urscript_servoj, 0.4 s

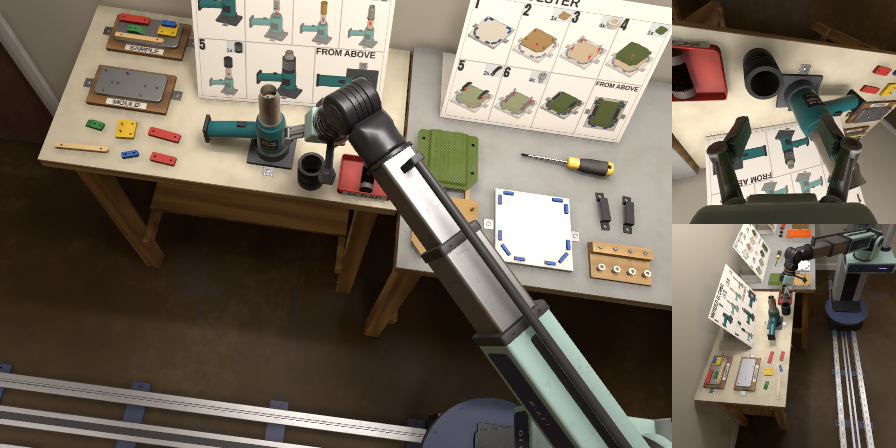R joints 45 103 133 133 3 -80 34, 619 -557 940, 31 -24 -92, 94 22 26, 80. Torso joints 493. Base. Camera 566 11 1860, -2 -40 -92, -99 -12 7
servoj([0.7890, 1.8024, 0.133, 0.133, 0.0485, -1.4003, 0.5989])
rq_move(42)
set_torso([0.493])
set_base([0.000, 0.000, 0.0000])

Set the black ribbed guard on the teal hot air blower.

servoj([0.7766, 1.7676, 0.161, 0.161, 0.0012, -1.6821, -0.2753])
